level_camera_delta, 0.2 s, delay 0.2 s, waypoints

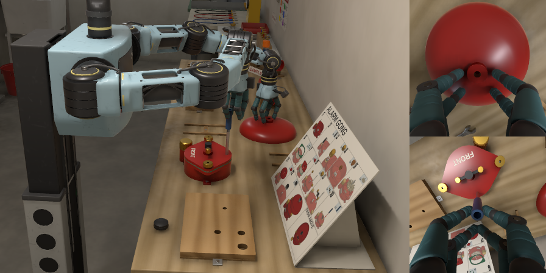R 112 532 1339, 0 100 1, 39 -1 92, 11, tips 18 -14 130, 19 13 130, -19 5 130, -19 -6 130. L 259 675 1687, 0 100 0, -72 0 -70, 45, tips 19 30 131, 19 -30 131, -19 -30 131, -19 30 131. Base. Camera 733, 2 41 91, 100 -4 0

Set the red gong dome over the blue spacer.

R500505501499500501489t500513494i500477489m500481489r500519489 L501500500500500500500t500500500i500500500m500500500r500500500
